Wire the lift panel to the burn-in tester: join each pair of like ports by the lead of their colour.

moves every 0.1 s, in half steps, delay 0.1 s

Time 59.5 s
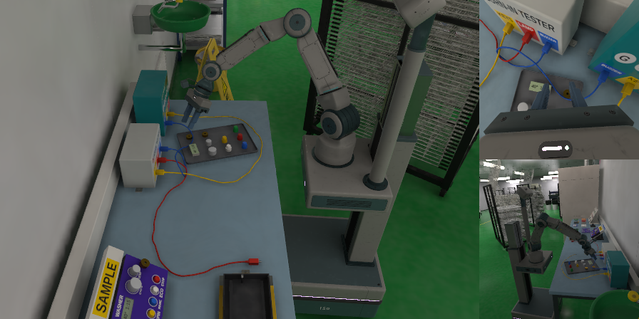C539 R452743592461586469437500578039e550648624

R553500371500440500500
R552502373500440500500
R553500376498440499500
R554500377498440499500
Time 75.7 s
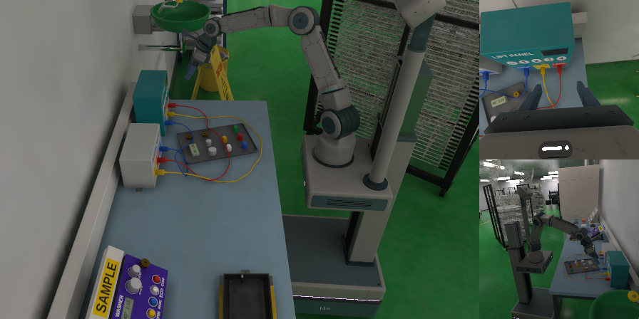C539 R446717650452587498496500600070e556646626

hold
hold
hold
hold
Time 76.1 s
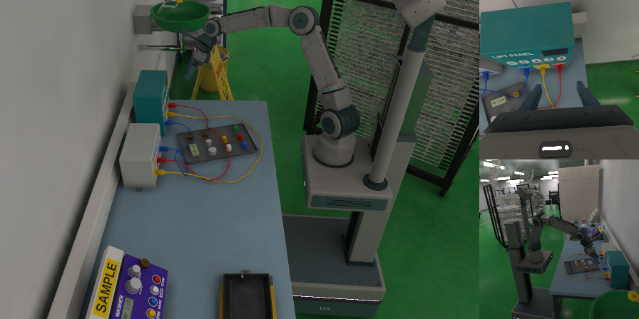C539 R446717650452587498496500600070e556646626

done
